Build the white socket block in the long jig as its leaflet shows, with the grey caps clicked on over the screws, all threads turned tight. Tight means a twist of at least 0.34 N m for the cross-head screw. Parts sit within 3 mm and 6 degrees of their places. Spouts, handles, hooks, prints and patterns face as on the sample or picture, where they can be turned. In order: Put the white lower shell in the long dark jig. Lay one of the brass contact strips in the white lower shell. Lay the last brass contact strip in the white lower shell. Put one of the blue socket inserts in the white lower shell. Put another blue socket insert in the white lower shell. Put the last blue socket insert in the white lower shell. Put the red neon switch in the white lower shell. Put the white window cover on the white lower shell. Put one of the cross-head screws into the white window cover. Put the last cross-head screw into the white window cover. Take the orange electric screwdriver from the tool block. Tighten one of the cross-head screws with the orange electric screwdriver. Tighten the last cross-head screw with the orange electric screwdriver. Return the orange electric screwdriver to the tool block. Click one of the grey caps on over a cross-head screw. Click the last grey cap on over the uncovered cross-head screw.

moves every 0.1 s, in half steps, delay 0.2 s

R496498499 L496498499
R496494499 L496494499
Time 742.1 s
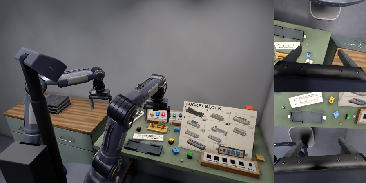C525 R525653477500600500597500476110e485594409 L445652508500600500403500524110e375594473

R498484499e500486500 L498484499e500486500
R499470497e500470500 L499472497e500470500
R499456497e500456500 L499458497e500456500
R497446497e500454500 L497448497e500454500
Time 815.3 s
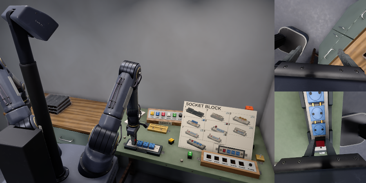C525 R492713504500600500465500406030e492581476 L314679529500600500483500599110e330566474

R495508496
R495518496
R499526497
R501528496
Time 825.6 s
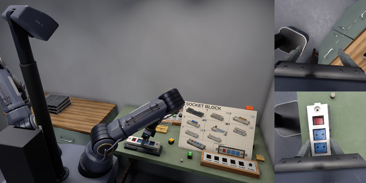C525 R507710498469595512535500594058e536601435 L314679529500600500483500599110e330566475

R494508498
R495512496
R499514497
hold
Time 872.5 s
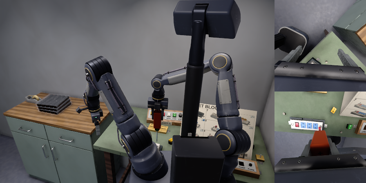C525 R528660490499600499598501482042e596571464 L436679497500600500469500595110e460566445

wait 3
R503506497
R503516497
R503526497
R503530499
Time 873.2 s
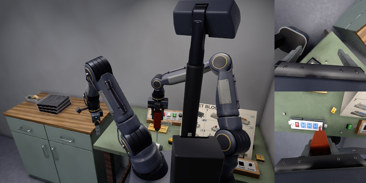C525 R528661490499600500598501482042e596572464 L436679497500600500469500595110e460566445

R503526499
R503518499
R503514497
R503516497
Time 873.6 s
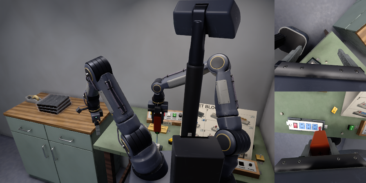C525 R528667490499600499598501482042e594573466 L436679497500600500469500595110e460566445

R501514496
R501512498
hold
hold
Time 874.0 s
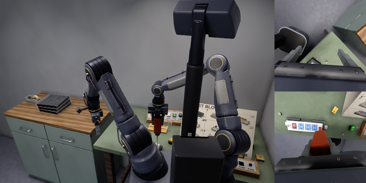C525 R528669490500600500598500482042e593574467 L436679497500600500469500595110e460566445

R503512497
hold
R503512497
hold
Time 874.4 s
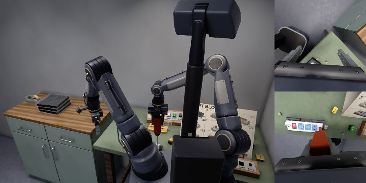C525 R528669490500600499598500482042e593574467 L436679497500600500469500595110e460566445

hold
R501512496
hold
R503512497
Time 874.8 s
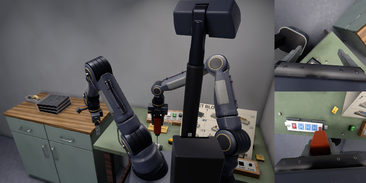C525 R528669490500600499598500482042e593574467 L436679497500600500469500595110e460566445

R503512497
hold
hold
R503512497
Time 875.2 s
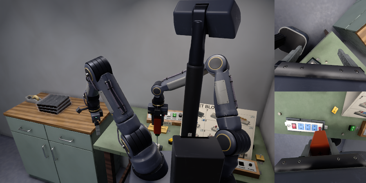C525 R528669490500600499598500482042e593574467 L436679497500600500469500595110e460566445

hold
R503512497
hold
R501512496
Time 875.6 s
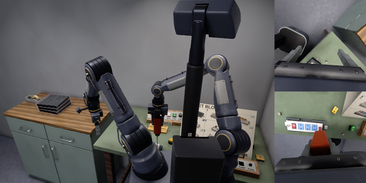C525 R528670490500600500598500482042e593574467 L436679497500600500469500595110e460566445

hold
R503512497
R503514499
hold
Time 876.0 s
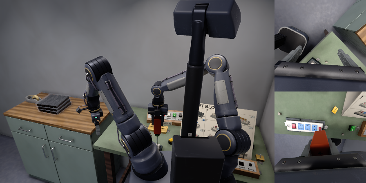C525 R528670490500600500598500482042e593574467 L436679497500600500469500595110e460566445

hold
hold
hold
hold
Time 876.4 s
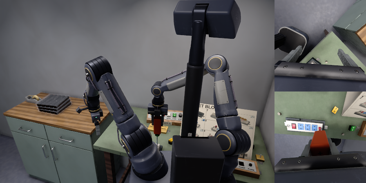C525 R528670490500600499598500482042e593574468 L436679497500600500469500595110e460566445

hold
hold
hold
hold
